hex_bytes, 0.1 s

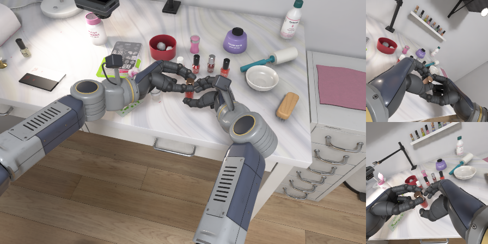R 30 483 444, -73 53 43, 51 0 86, 38, tips 15 20 124, 24 73 126, 6 73 125, -10 40 66, -21 39 60. L 19 450 450, 96 28 -8, -9 0 -100, 14, tips 15 -31 125, 23 -60 125, 6 -61 125, -10 -43 55, -22 -42 50. Camera 585, 1 81 59, 100 -1 0

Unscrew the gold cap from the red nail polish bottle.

80980880F8977EA7BCA2D7F88217FF8017DA8008008008008008008008008008007FF8097F879780A818FF4800800800800800800800800800800800800800800800
